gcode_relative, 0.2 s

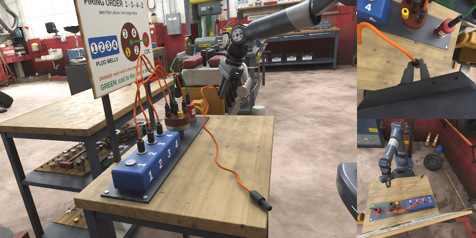R 521 -260 973, 37 -15 -92, 33 -90 27, 17. Camera 488 740 1221, 20 -93 -32, -98 -17 -10

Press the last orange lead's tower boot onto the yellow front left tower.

G91 G1 X28.4 Y17.8 Z7.5 A5.9 B-7.0 C-6.6 S0.5
